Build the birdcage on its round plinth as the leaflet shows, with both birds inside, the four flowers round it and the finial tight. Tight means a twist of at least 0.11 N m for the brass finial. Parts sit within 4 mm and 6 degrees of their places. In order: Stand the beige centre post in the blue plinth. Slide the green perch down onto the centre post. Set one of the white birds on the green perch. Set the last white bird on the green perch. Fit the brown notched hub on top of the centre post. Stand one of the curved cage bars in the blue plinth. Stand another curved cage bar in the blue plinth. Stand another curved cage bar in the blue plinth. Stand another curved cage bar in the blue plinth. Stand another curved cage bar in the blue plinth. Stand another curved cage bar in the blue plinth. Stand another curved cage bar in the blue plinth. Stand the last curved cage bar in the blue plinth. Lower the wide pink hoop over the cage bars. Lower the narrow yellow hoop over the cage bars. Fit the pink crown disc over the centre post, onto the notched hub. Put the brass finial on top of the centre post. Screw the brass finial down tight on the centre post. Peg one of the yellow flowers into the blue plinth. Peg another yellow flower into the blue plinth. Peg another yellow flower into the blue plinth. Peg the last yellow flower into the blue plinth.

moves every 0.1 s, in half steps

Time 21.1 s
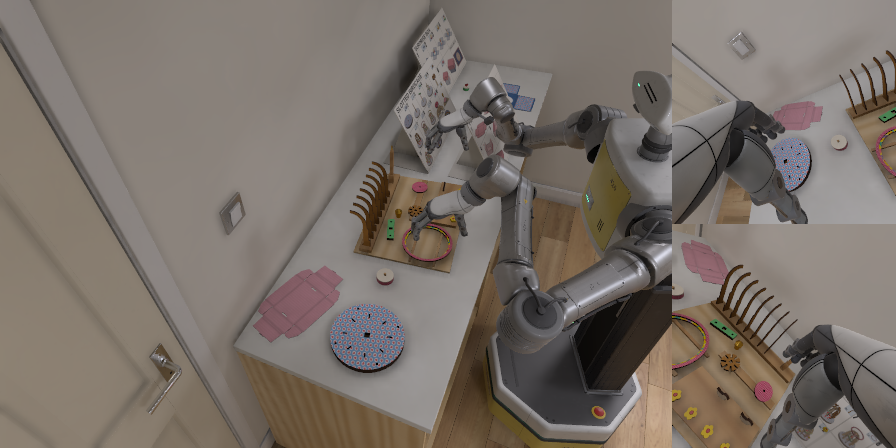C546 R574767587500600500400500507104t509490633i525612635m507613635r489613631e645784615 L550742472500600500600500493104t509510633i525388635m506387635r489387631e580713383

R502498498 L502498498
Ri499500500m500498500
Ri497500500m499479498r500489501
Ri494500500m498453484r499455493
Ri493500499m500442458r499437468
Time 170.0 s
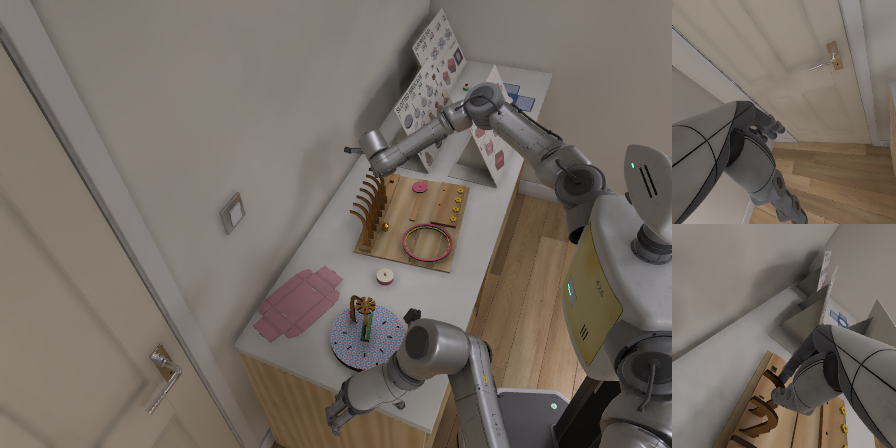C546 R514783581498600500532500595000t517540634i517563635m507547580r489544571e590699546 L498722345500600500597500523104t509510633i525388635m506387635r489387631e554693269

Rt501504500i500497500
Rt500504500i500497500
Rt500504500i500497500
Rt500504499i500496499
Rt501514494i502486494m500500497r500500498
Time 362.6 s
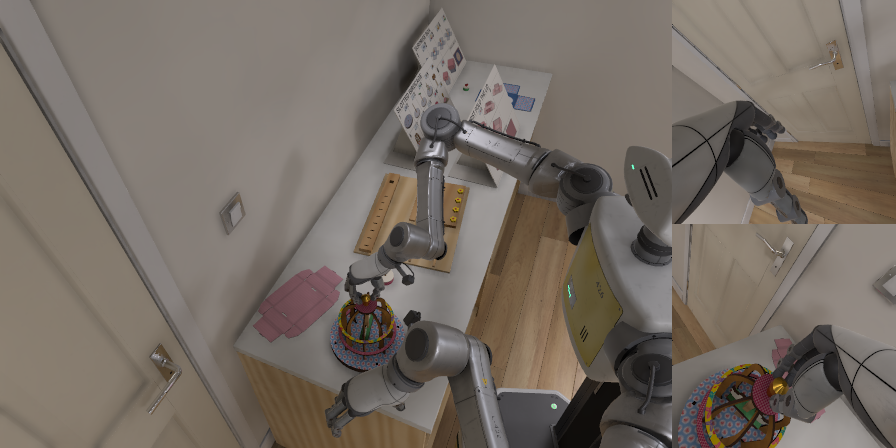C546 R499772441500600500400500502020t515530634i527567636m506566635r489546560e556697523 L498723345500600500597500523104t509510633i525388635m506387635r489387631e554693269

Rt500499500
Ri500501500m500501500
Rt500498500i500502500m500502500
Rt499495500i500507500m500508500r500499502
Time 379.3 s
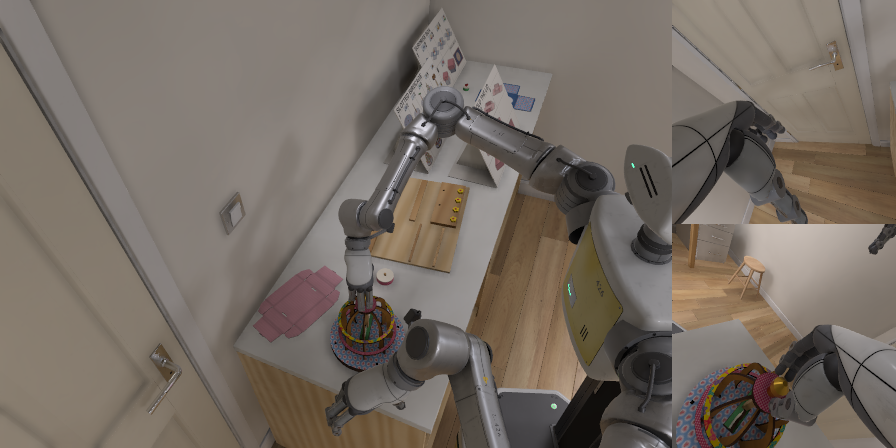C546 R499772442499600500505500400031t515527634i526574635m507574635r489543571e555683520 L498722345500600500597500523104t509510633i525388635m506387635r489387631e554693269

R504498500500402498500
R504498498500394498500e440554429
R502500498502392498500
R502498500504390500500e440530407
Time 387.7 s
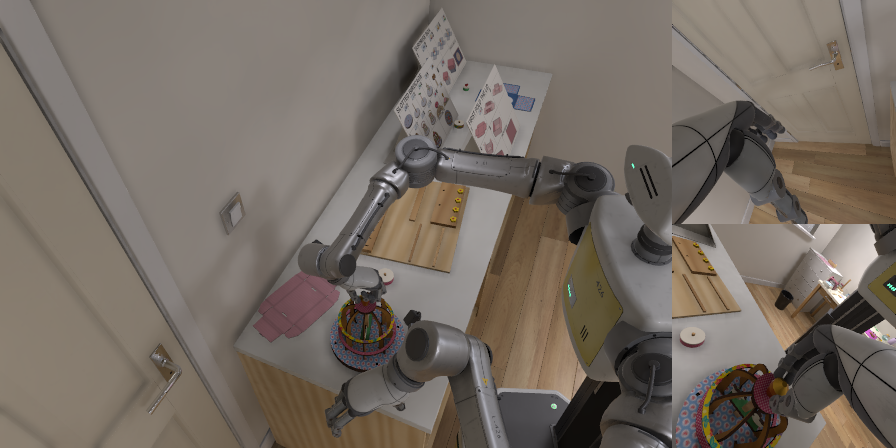C546 R499772441500600500599500517021t515530635i525568636m507567636r489544571e535696489 L498722345500600500597500523104t509510633i525388635m506387635r489387631e554692269

Rt500502499i500499499m500498499
Rt501511497i500497499m499497498r500500498
Rt502518495i499495498m499495497r500500497
Rt502519495i499493498m499492496r500500497
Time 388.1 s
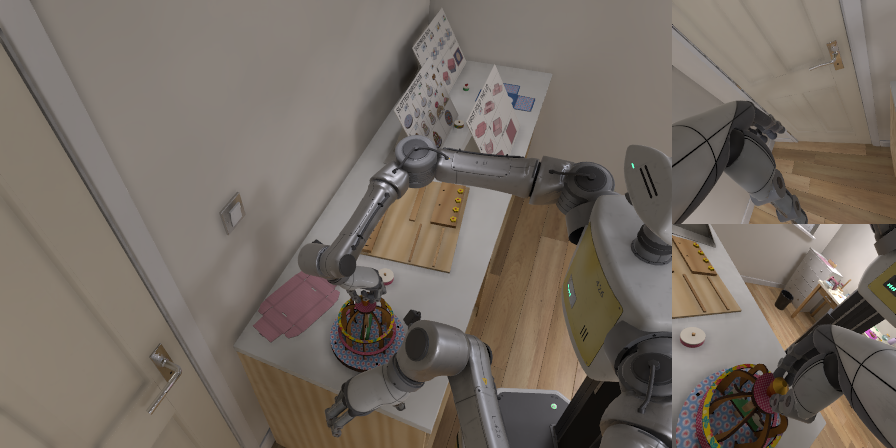C546 R499772442500600500599500517019t516532634i526567635m507566636r489544569e535696489 L498723345500600500597500523104t509510633i525388635m506387635r489387631e554692269

R502498502500506500500t501517495i499491497m500491496r500500497
R502498502500546502500t501516495r500500497
R504498502500588502500t501516495r500500497e518502545
R504498504498604500500t501516496r500500497
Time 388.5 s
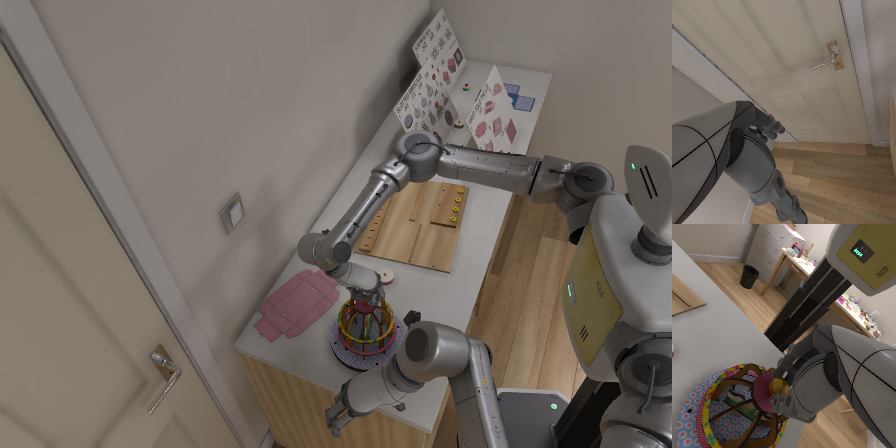C546 R499772441499600501596501473018t516532634i526567635m507566635r489544565e537696494 L498722345500600501597500523104t509510633i525388635m506387635r489387631e554692269

R502498506498608500500t501516496r500501497e536494573
R502498504498610500500t501516495r500501497
R504498502498610500500t501517495r500501497e551478580
R504498502498610500500t501517495r500501498
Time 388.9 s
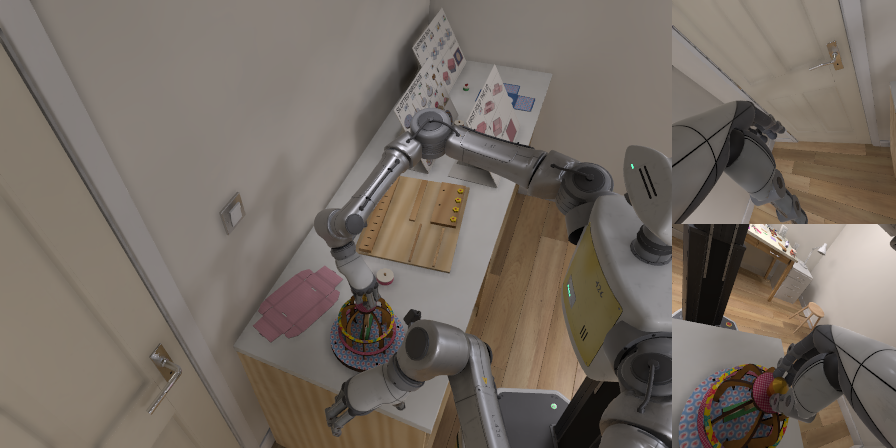C546 R499772442500600501554501416018t516532634i526567635m507566635r489545562e546693511 L498722345500600500597500523104t509510633i525388635m506387635r489387631e554693269

R504498504498608502500t501517495e551456562
R502498502498594502500t501517495r500501499
R502500502496580502500t501517495m499492497e527434516
R502500500498572502500t501517495
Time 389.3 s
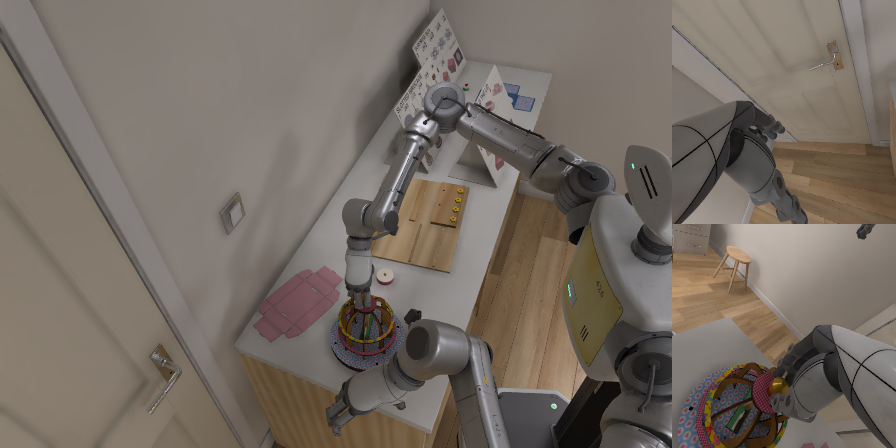C546 R498772442500600501478501402018t516532634i526567635m507565635r489546560e555680520 L498722345500600500597500523104t509510633i525388635m506387635r489387631e554693269

R504498500498556502500t501517495
R504498500498538502500t501517495e498444474
R508498499498530502500t501517495m500493497
R510498499498528500500t501517495
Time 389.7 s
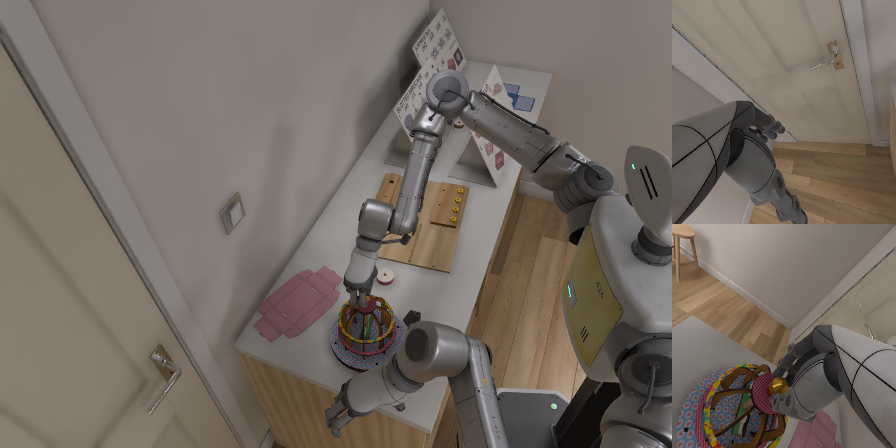C546 R499772441500600501450501413018t516532634i526567635m506565635r489546560e556668517 L498723345500600501597500523104t509510633i525388635m506387635r489387631e554693269

R508500501498530500500t501517495
R504500502500532502500t501517495i498491497
R502500500500534502500t501517495
R504500500500560500500t501517495
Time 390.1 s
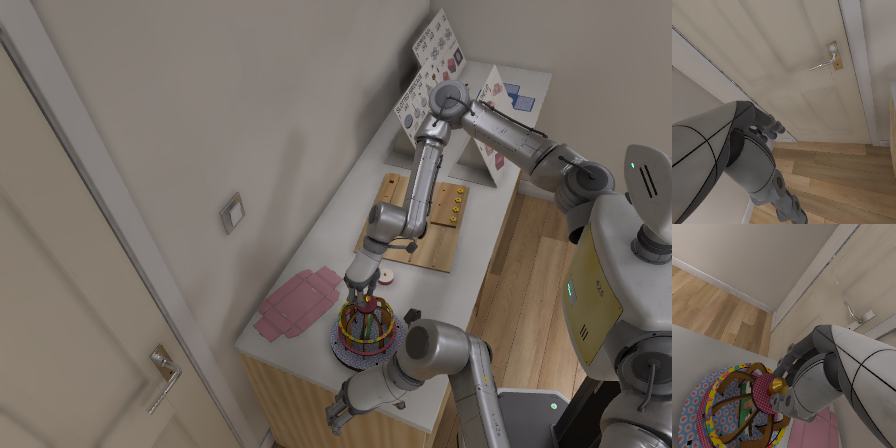C546 R499772442500600501433501426018t516532634i526567635m507565635r489546560e561682526 L498722345500600500597500523104t509510633i525388635m506387635r489387631e554693269

R502500500500590500500t501517495e497574508
R502498500500606502500t501517495
R502498498500604504500t501517495
R502498498500566504500t501517495
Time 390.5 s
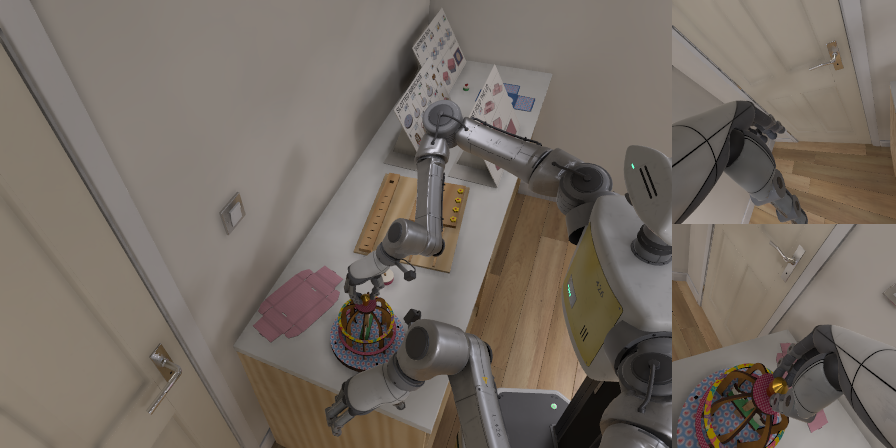C546 R499772442500600499400500497018t516532634i526567635m507565635r489546560e557696524 L498722345500600500597500523104t509510633i525388635m506387635r489387631e554693269

R504498496502524502500t501517495
Rt501517495e489492491
R504498502t501517495
Rt501517495
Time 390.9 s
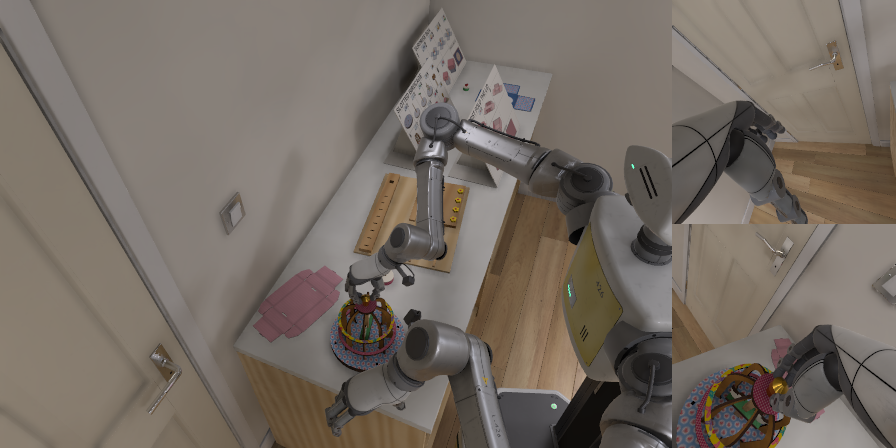C546 R499772442500600500400500502018t516532634i526567635m507565635r489546560e555696522 L498722345500600500597500523104t509510633i525388635m506387635r489387631e554693269

Rt501517495
Rt501512496i498494498m500495498
R502498500t500504499i499498499m500499499
R502498500500490498500t500499500i500501500m500501500
R502500500500450498500
R504500500500410500500t500499500m500501500e537470537
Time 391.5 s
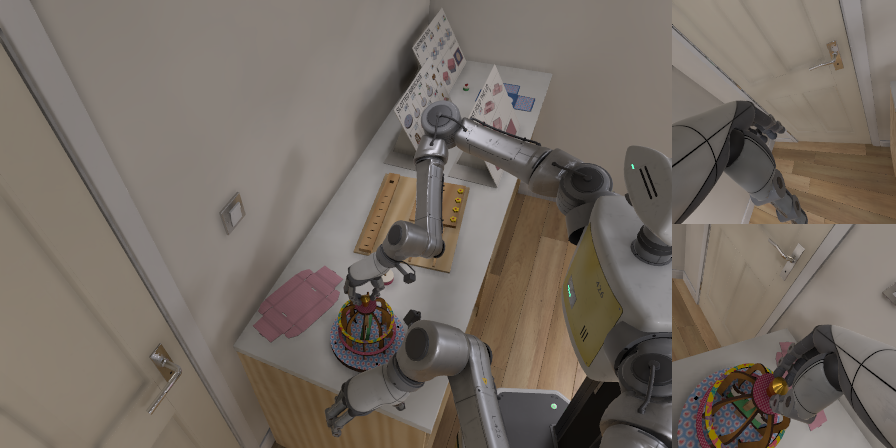C546 R499772441501600501401501485021t515530634i526568635m506567635r489546560e557695524 L498723345500600500597500523104t509510633i525388635m506387635r489387631e554693269

R506500503498394500500i500501500m500501500
R504498504498398498500t500497500i500503500m500503500
R500496500498426500500t499495500i500505500m500507500r500499504
R498494498496454500500t499496500i500505500r500499506e483436467
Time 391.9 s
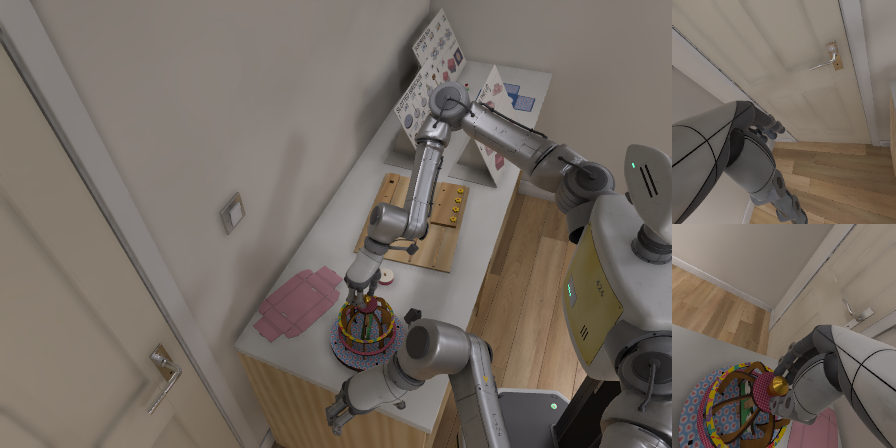C546 R499773442500600502434501425027t515528634i526571635m506570635r489546561e560682526 L498722345500600500597500523104t509510633i525388635m506387635r489387631e554693269

R502496498498466500500t500499500r500499506
R504496500500468500500t500501500r500499506
R498498504500470500500i499500500r500499505e474442448
R498496502500472500500t500501500r500499504e487500485
